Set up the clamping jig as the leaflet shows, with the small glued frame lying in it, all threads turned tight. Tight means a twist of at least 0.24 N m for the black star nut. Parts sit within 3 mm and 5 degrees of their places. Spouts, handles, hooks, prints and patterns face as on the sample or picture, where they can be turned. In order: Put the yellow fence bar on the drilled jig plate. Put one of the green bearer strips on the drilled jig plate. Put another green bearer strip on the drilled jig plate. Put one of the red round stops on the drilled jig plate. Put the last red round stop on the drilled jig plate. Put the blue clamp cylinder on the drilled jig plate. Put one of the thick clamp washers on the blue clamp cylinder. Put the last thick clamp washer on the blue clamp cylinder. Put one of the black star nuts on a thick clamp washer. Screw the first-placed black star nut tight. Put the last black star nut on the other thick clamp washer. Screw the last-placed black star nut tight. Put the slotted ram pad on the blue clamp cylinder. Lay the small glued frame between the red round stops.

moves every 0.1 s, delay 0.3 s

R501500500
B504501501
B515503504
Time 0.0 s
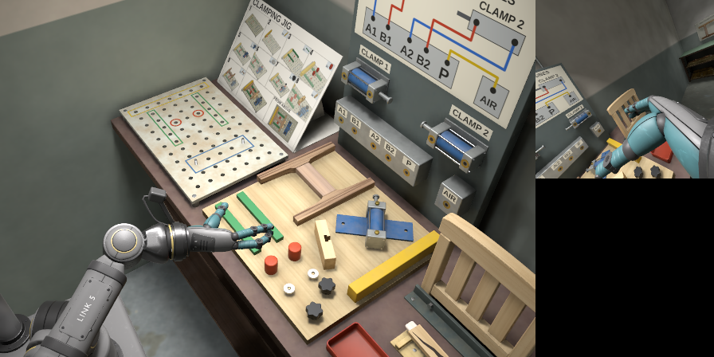C546 R488679403556525579582497443081t513490603i518589604m503590605e408695313

B529505508
B542507512
B552509514
B557510516
B558510516
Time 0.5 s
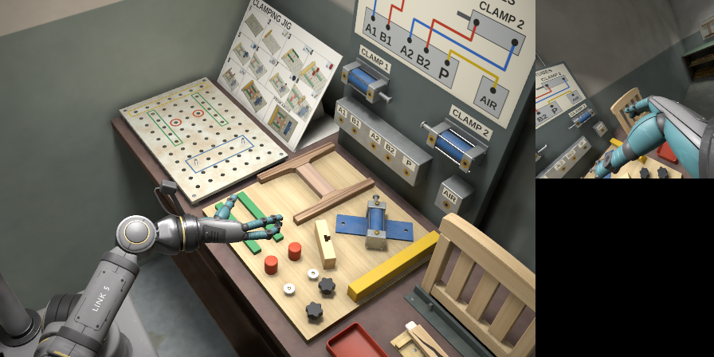C546 R494679410555525580583497444081t513490603i518589604m503590605e414695317

B555510515
B548509513
B537507510
B523504507
hold
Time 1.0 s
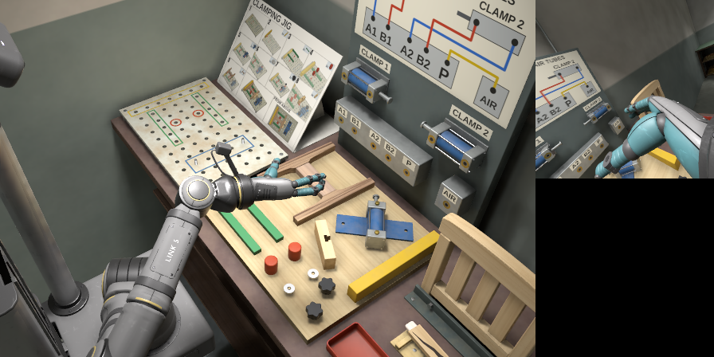C546 R512680433551526582586497448081t513490603i518589604m503590605e439695338

hold
B500500500
hold
R504503502498500501500
R505506501497499503500
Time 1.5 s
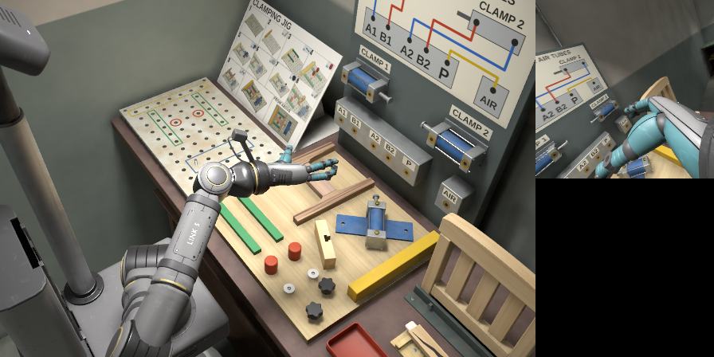C546 R519679443549525583587497450081t513490603i518589604m503590605e448695346

R508510500494499505500
R511515501491498507500
R514520501488496508500e512498504
R516525501486495510500e515499503
R517530501484493512500
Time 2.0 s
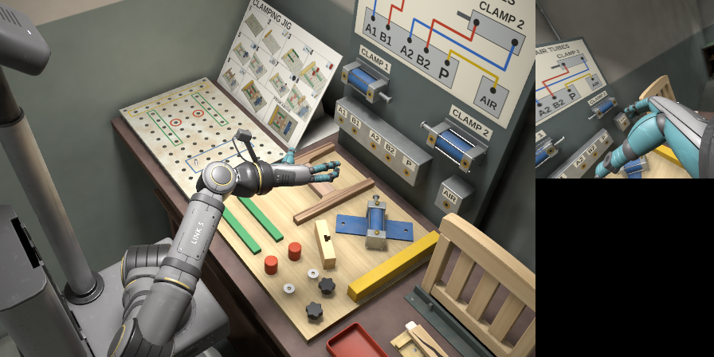C546 R521682443547531583587498451081t513490603i518589604m503590605e449695347

R517535501481491514500
R516540502479488515500
R515544502478485517500
R513547502478481518500e522495511
R510548501478477518500e522494513
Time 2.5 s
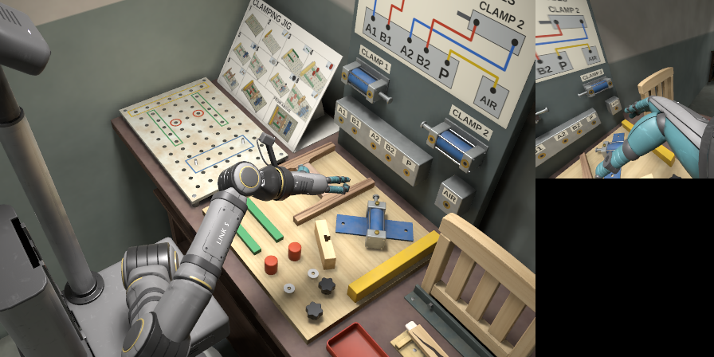C546 R527695443532556577592502460081t513490603i518589604m503590605e454693348

R507549500478474518500e522493514
R505548499480471518500e523494516
R503546498482467518500e524494517
R502543497485465517500e524494519
R501539495489462515500e523494520
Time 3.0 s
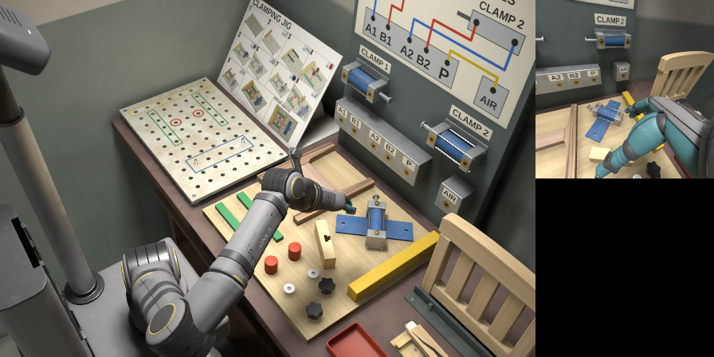C546 R530716443493582557597518487081t513490603i518589604m503590605e464691353

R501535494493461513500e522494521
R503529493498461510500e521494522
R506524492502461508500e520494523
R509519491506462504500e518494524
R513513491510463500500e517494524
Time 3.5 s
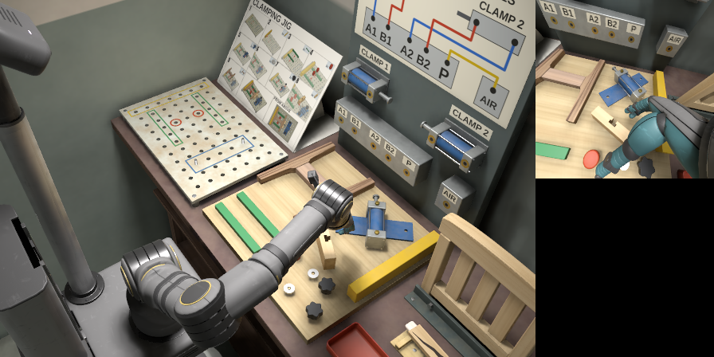C546 R529734440451583526586541532081t513490603i518589604m503590605e474689361

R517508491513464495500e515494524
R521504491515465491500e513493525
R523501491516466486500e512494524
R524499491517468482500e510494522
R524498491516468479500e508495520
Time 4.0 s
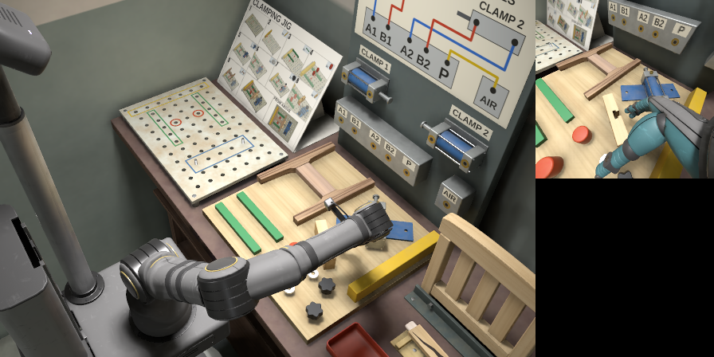C546 R534740436440580504555536575081t513490603i518589604m503590605e482687371

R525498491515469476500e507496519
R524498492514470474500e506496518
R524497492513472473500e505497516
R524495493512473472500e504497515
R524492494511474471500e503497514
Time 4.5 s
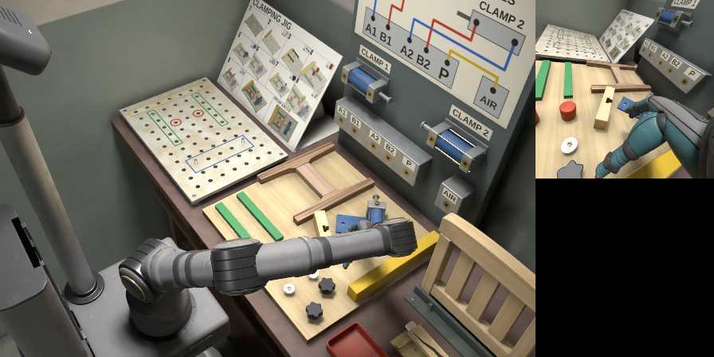C546 R545741432464593501518506598081t513490603i518589604m503590605e486685380

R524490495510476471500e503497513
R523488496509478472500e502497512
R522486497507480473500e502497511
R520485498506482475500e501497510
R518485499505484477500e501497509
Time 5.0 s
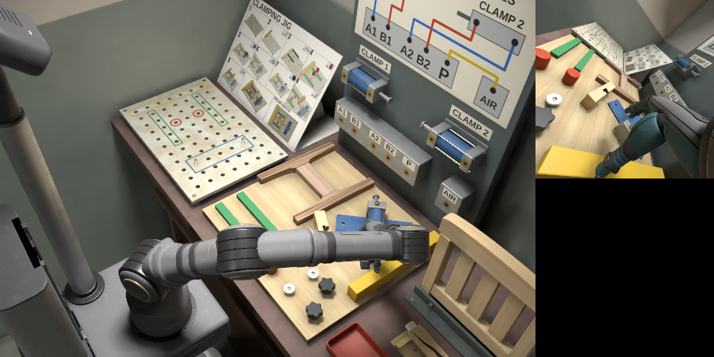C546 R556738430502599512478489597081t513490603i518589604m503590605e488683387

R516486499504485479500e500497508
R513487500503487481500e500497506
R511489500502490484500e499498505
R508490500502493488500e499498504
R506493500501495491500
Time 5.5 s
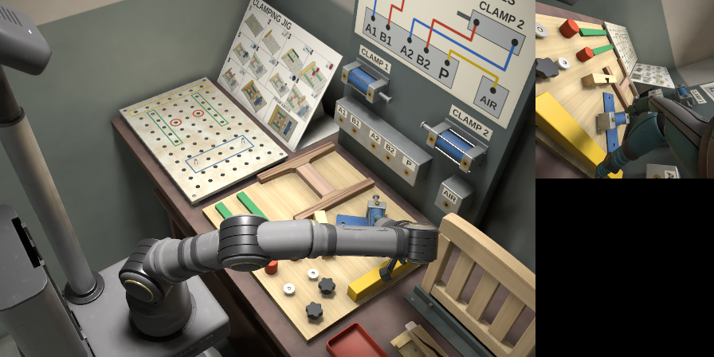C546 R565732429531592524451494587081t513490603i518589604m503590605e488682391

hold
R502498500
R501499500500499499500
hold
hold
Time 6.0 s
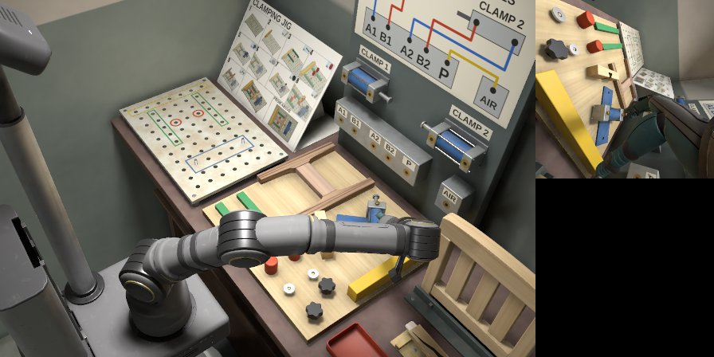C546 R568728430542586529443500582081t513490603i518589604m503590605e488681393

hold
Rt500508501i500498500m500491500
Rt500518501i500492502m500479500
Rt500519501i500491502m500480500
Rt500515500i500489502
Ri500491501
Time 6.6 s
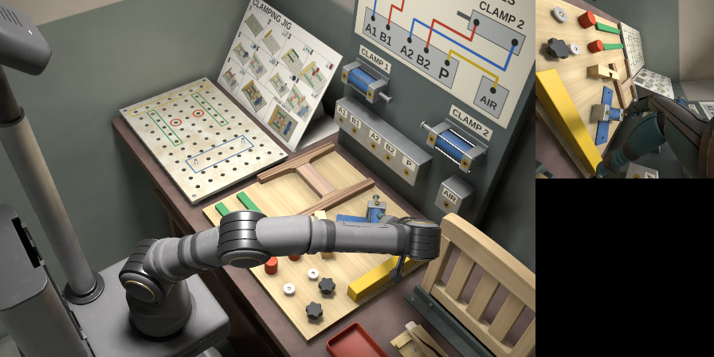C546 R568728430542586530442500582080t513493604i518587605m503585605e488682393

Ri500493500m500498500
Ri500494499
Ri500495499
Ri500495499
hold
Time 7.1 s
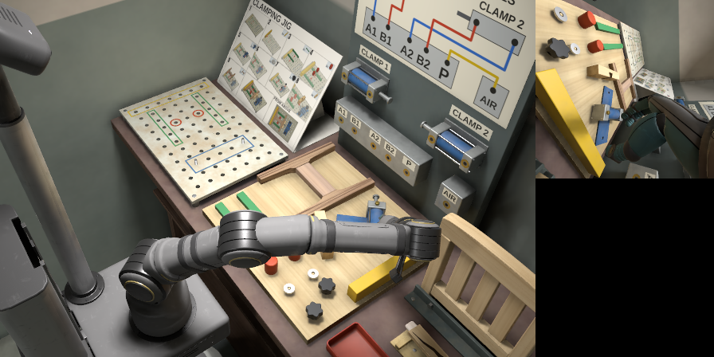C546 R568728430542586530442500582046t513512605i518572606m503568605e488682393

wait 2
R500511501
R500523501
R500536501500500501500
R500541501
R500536501
R500527501
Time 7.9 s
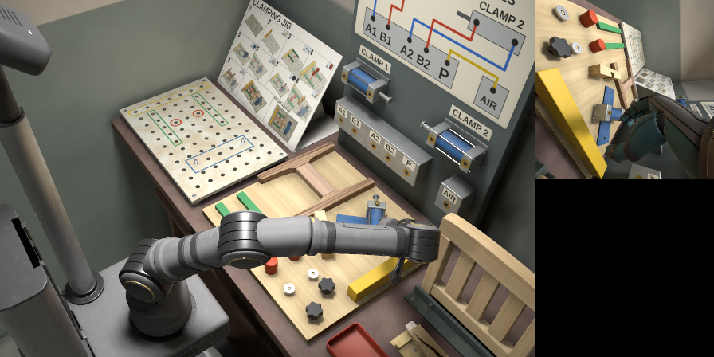C546 R568731430542586530442500582043t513512605i518568605m503568605e488682392

R500516501
hold
hold
hold
R500500500
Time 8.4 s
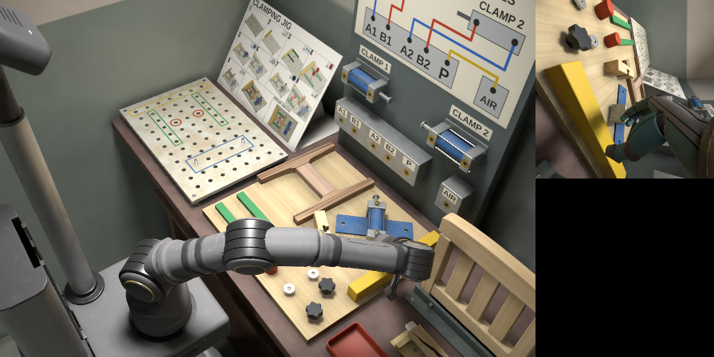C546 R568745430542586530442500582043t513512605i518568605m503568605e490685391

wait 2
R509504506
R517508510
R516515510
R509519506
R503522502
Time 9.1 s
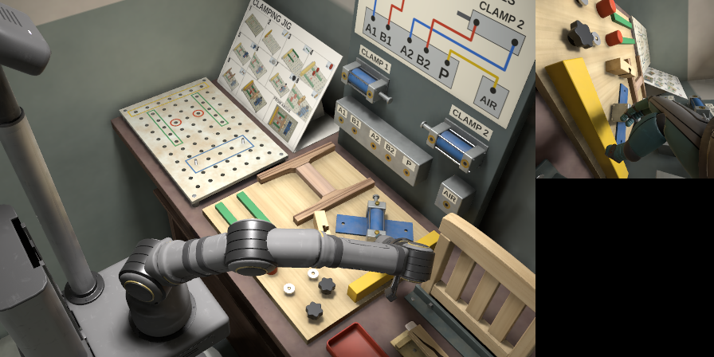C546 R570746431542586530442500582043t513512605i518568605m503568605e491686391

R500522500
R500518500
R500512500
R500506500
hold
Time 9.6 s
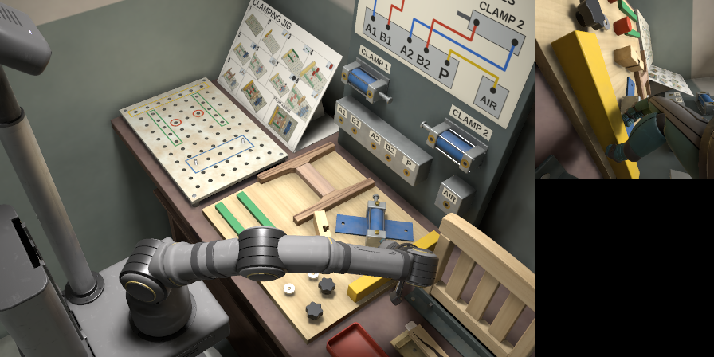C546 R573755433542586530442500582043t513512605i518568605m503568605e495692393

hold
hold
Rt500505500i500494500m500494500
Rt500518500i501491502m500490502
Rt500521499m499490501
Rt501521498i501490501m500489500
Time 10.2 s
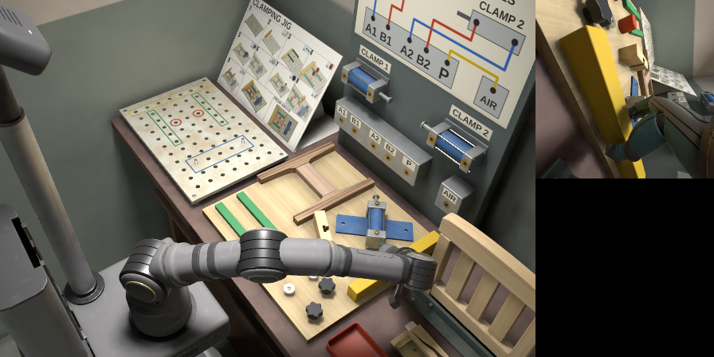C546 R573757433542586530442500582043t513512605i518568605m503568605e496693393

Rt501524495i500486498m500487498
Rt502529492i499484497m500486498
Rt501529491m500486497
Rt500530491
Rt499530491
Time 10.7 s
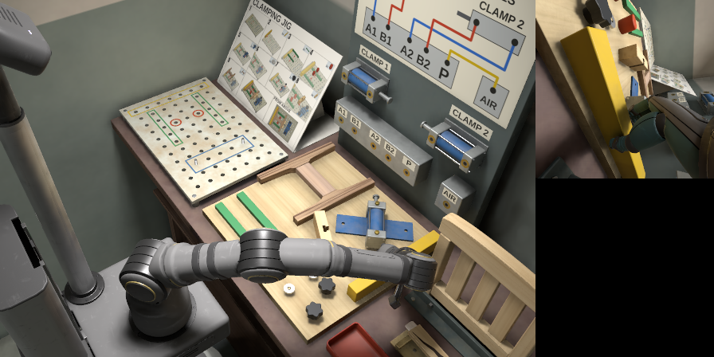C546 R573757433542586530442500582024t512523606i519560608m503560608e496693393

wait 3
R501499501
R501497501
R501495501
R500492501
R500488501
R500485501
R500482501
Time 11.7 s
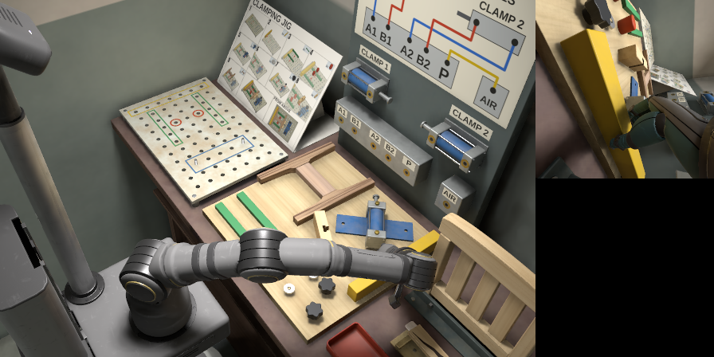C546 R573757433542586529442500582024t511524607i519560608m502560609e496693393

R500479501
R499470501
R499460500
R495449497
R489448493
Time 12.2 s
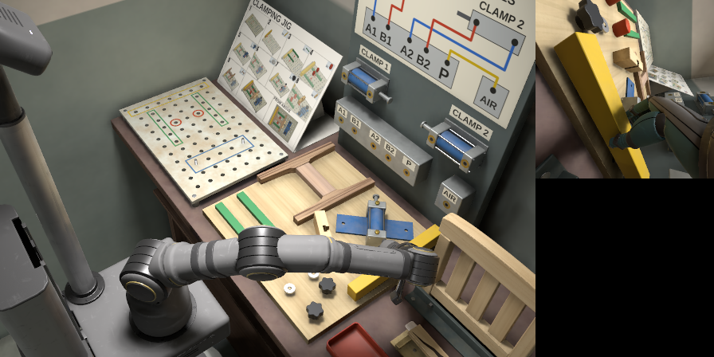C546 R573752433541586529442500582024t513524607i519560608m502560609e495692393

R484455490
R483469489
R488483492
hold
R497496499
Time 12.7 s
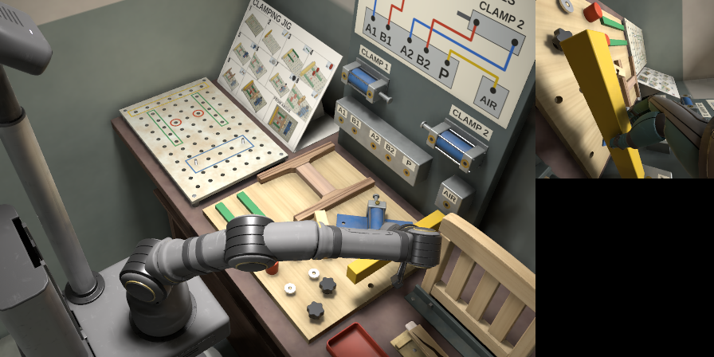C546 R570734431542586529442500582024t512524607i519560608m502561609e490685393

hold
hold
hold
B500503500
B500513500
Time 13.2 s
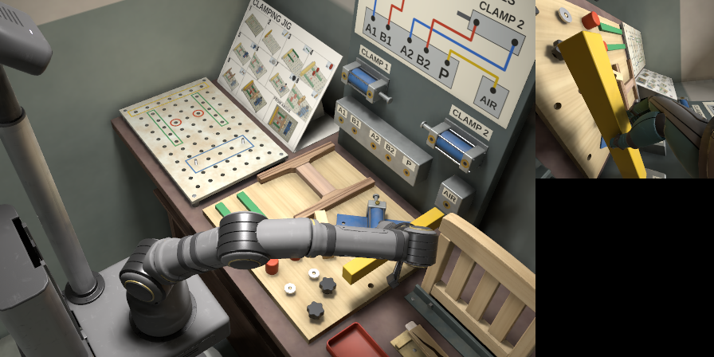C546 R567732429542586529442500582024t512524607i519560608m502561609e488681392

B501526500
B501539500
B501550500
B501557500
B501561500
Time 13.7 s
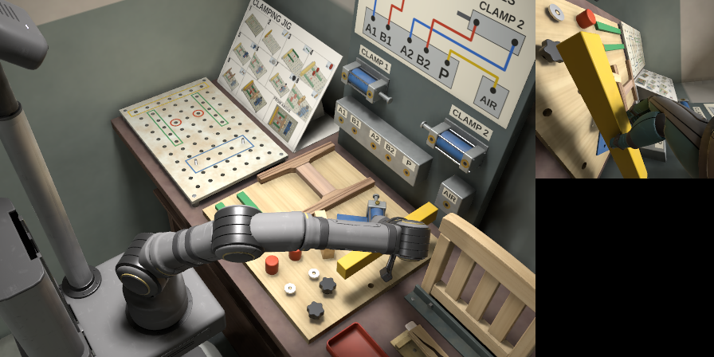C546 R565732433541586530442500582024t512524607i519560608m502560609e485681396

B501562500
B501559499
B502552499
B501542500
B501531500
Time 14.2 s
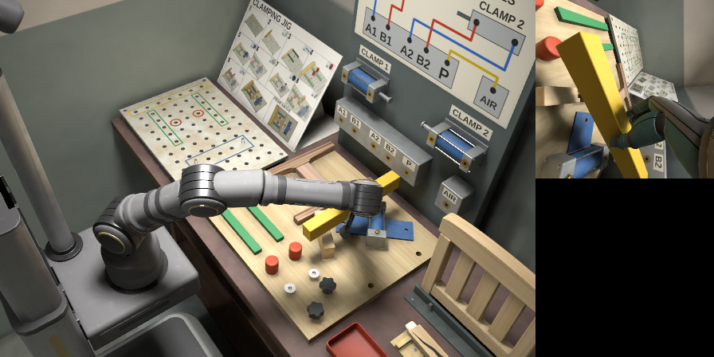C546 R545732461542586529442500582024t512524607i519560608m502561609e468681421

B500518500
hold
R500498497501500500500
R500497498
hold
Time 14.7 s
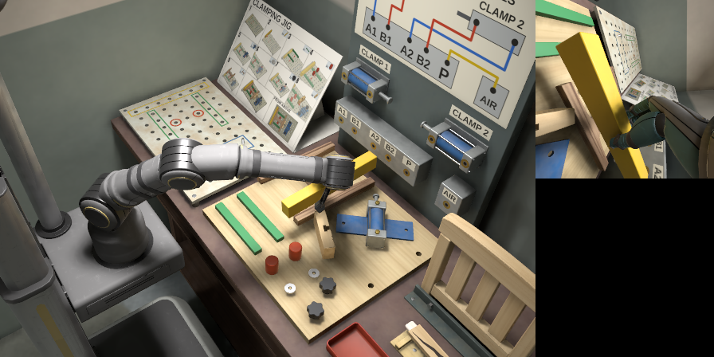C546 R535732476542586529442500582024t512524607i519560608m502561609e456681438

hold
hold
hold
R490497509
R479498520
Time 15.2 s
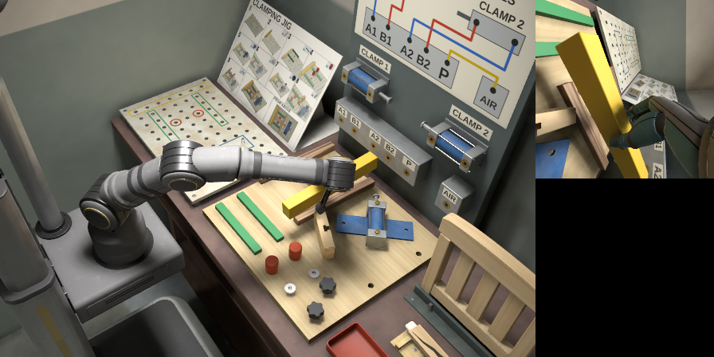C546 R536732475542586530442500582024t512524607i519560608m502561609e456681438

R466498533500500501500
R457498542
R453499547
R451500549499500501500
R451500549
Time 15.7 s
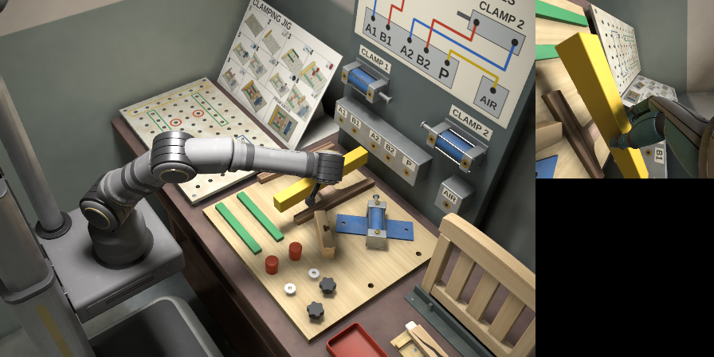C546 R529733483541586530443499582024t512524607i519560608m502561609e452677439

R450500549499499502500
R451500549
R451500549
R451499549500500501500
R451499549500500501500
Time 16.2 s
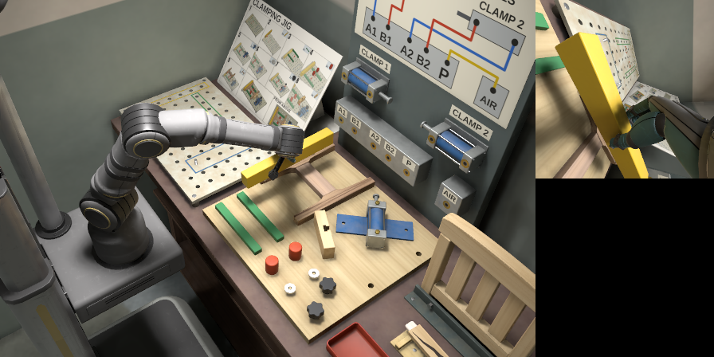C546 R508734504540587529442500582024t512524607i519560608m502561609e438666446

R451499548500500502500
R451499548
R451499549
R452499549500500501500
R452500549
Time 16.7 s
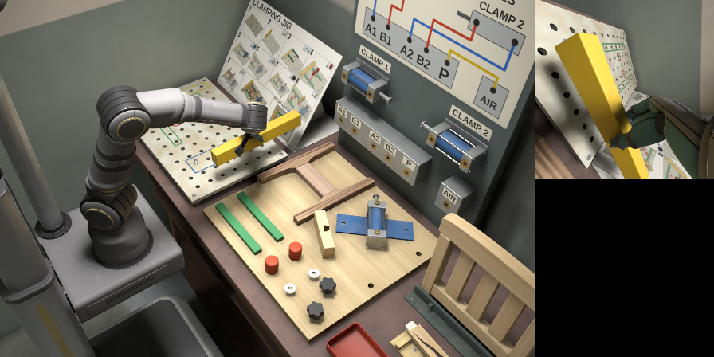C546 R488735525539588528442499582024t512524607i519560608m502561609e428661452

R452500548500500501500
R451499548500499501500
R451499549500499501500
R452498549500500501500
R452499549500500502500
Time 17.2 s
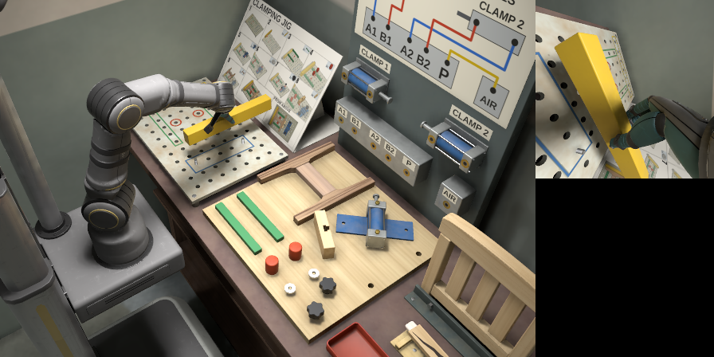C546 R467737546537589527443499582024t512524607i519560608m502561609e423660457

R452498549
R452499549
R452499549500500501500
R452499549
R451500549500500501500
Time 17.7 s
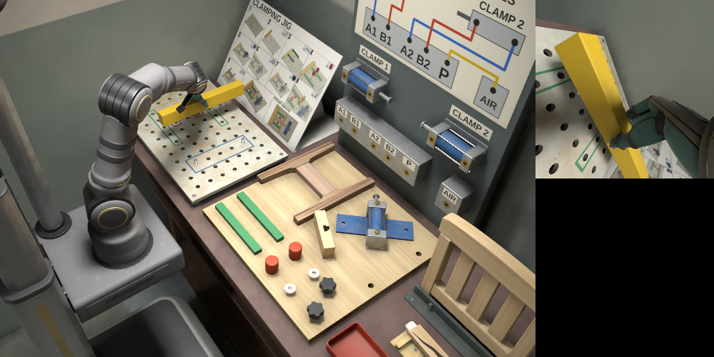C546 R446738567535590526442499582024t511524607i519560608m502561609e426662465

R452503548
R455507544501500501500
R461512539
R473515526
R485515514
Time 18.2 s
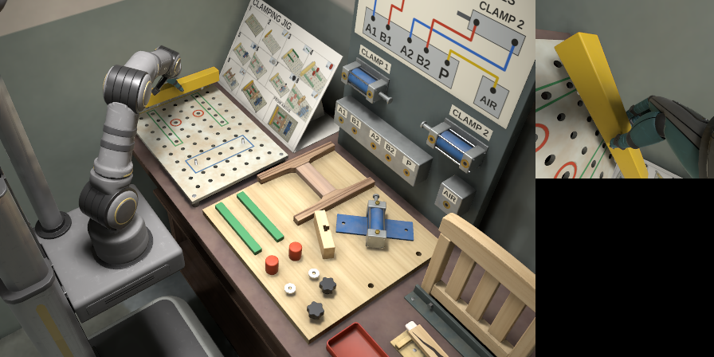C546 R425740588534590526442499582024t511524607i519560608m502561609e423667481

R496510504
R500504500
hold
hold
hold
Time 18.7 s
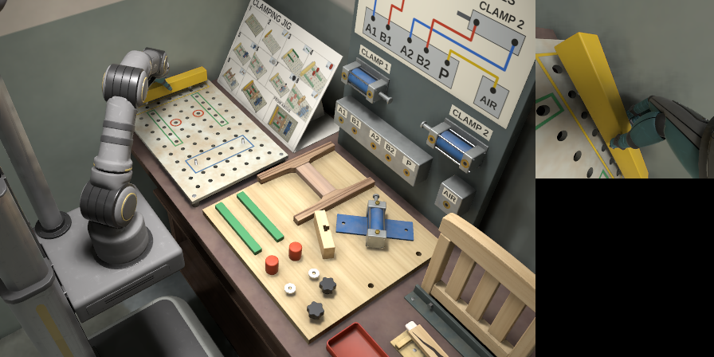C546 R416747597534590526442498582024t511524607i519560608m502561609e418673492

hold
hold
R500495498
R501494497
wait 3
R501498497502500500500
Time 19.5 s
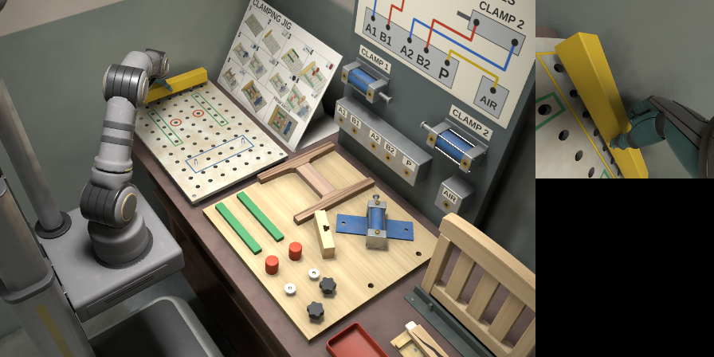C546 R416747597534590526442498582024t511524607i519560608m502561609e419673492

R502500496503501499500
R502502496
R502504497
R501508498501500500500
R501511498
R501510499
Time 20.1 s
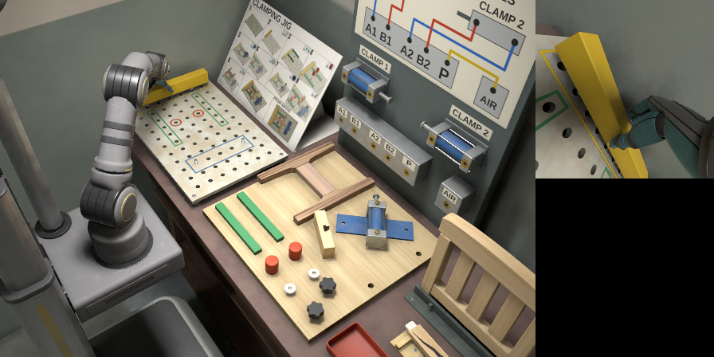C546 R417748596534590528443496582024t511524607i519560608m502561609e419673492

R502508500
hold
hold
hold
Rt502511498i500502500m500502500
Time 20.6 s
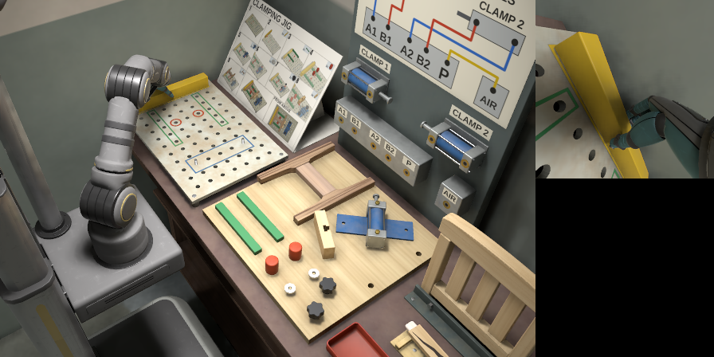C546 R417753596534590528443496582024t512524607i519560608m502561609e420674493

Rt503488498i500504499m500504499
Rt506492498i499505499m500505498
R500498499t505494497i499504499
R500503499t500492498i499501499m500500498
R501503499t497499500m501499499
Rt496502500m501500499
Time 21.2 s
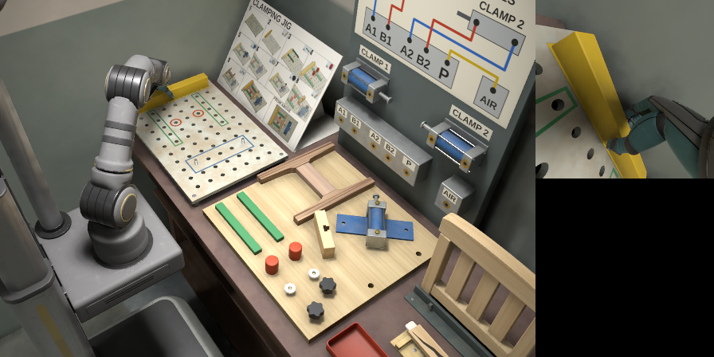C546 R417752596534589529443495582034t516518606i519564607m502565608e420674493

Rt497506500i500500499m501501499
hold
hold
Rm500500499
Rt500501500
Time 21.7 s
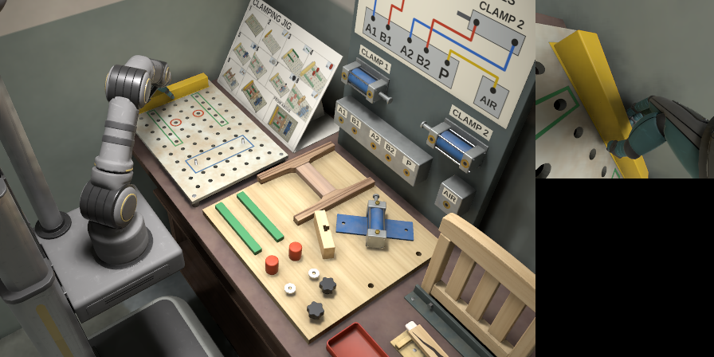C546 R417753596534589529443496582034t513518605i518565606m503565606e420674493

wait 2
R501493500
R501485500
R500477499
R500473499
R500476499
R501482499
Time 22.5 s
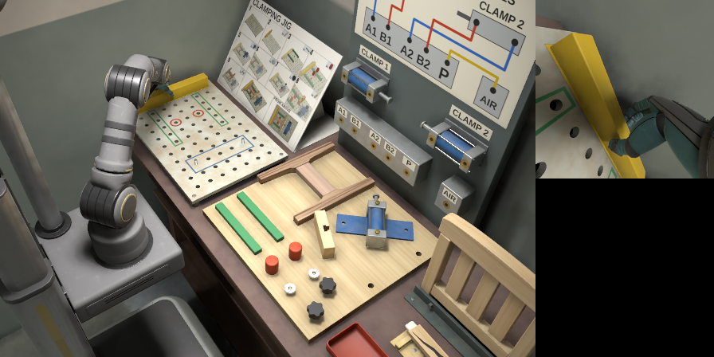C546 R417751596534589529443496582032t513520605i518565606m503565605e419674493

R501490499
hold
R501497500
hold
hold
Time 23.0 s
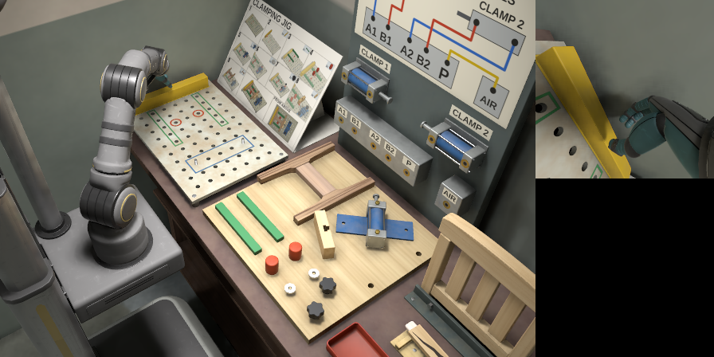C546 R417743596534589529443496582032t513520605i518565606m503565605e418671490

hold
R507500488499504501500t500495500i500498500m500498500
R515500476498508503500
R524499461497514505500
R531499452496518506500
R535499446496520507500
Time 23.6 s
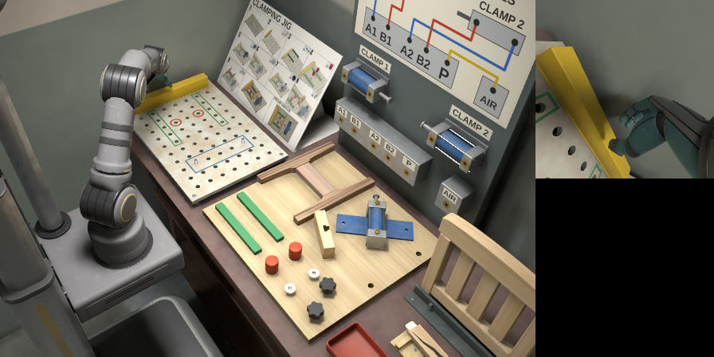C546 R417743596535590528444496582032t513520605i518565606m503565605e418671489

R536499443496521508500
R537499442497521508500
R536500442497521508500
R536500442497521509500
R537500442497521509500
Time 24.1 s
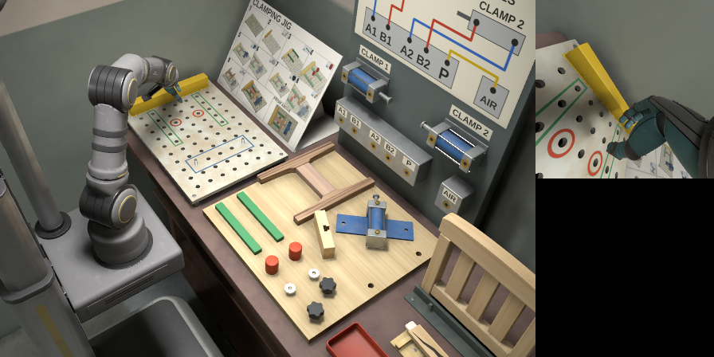C546 R428743578533593517463496593035t513516605i518563606m503563605e417663476

R537500441498521509500
R537500441499521509500
R537500442500521509500
R537500442500521508500
R537500442500521508500
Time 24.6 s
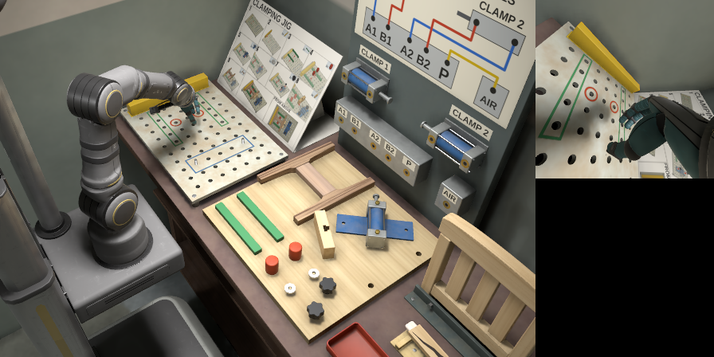C546 R445743551523597504497497600035t513516605i518563606m503563605e412658460

R536500441501521508500
R537501441502521509500
R537501441502521509500
R537501441502521508500
R536500441503521508500
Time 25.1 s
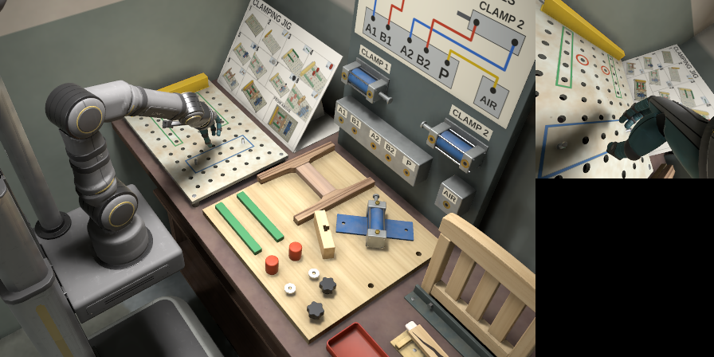C546 R460743526511599499528498596035t513515605i518563606m503563605e405658450

R536500442504521507500
R536501441504521507500
R537503441504521507500
R536504442504520507500
R534508445505519506500
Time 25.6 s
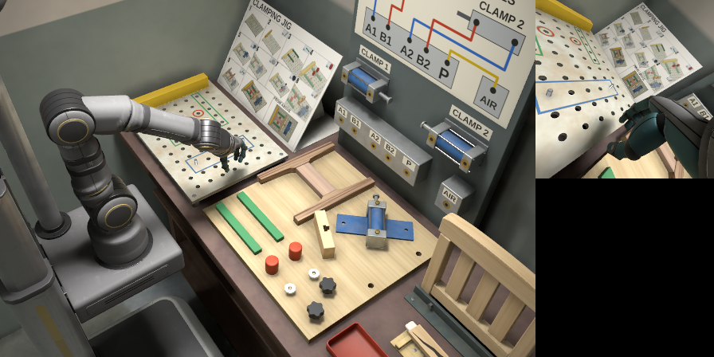C546 R475743502498600503556498583035t513515605i518563606m503563605e403658446

R530512451504517505500
R521516464503513503500
R513517479
R506513491501504500500
R502508497500501500500
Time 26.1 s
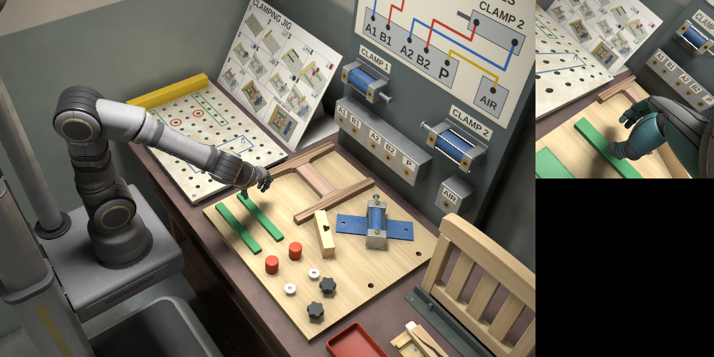C546 R490745478490599512577500563035t513515605i518563606m503563605e410658448

hold
hold
hold
R501500501
hold
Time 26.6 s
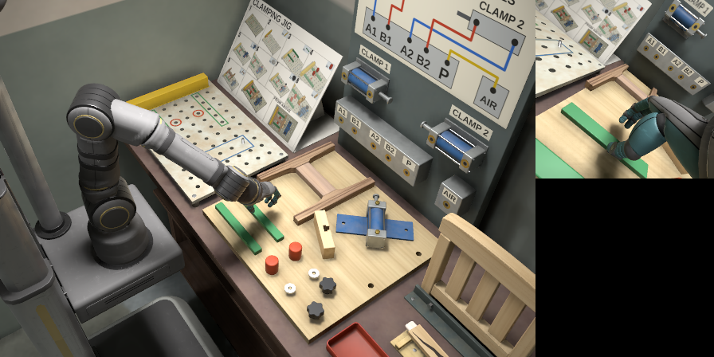C546 R493750473490598514581500558035t513515605i518563606m503563605e415658450

R500504502
R498510503
R497518504
R498522503
R500521502
R501516500
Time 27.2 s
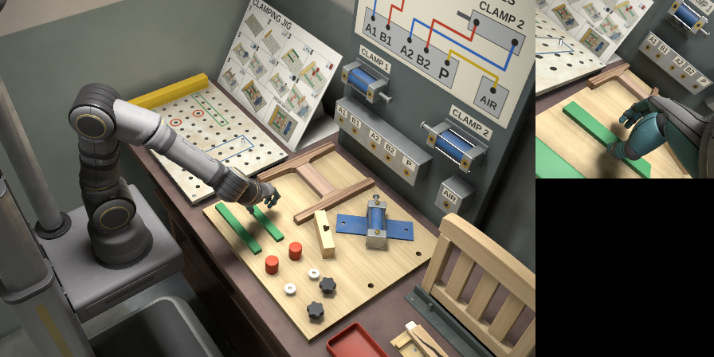C546 R492752473490599514581500558035t513516605i518563606m503563605e416658451

R501509500
R500504500
hold
hold
hold
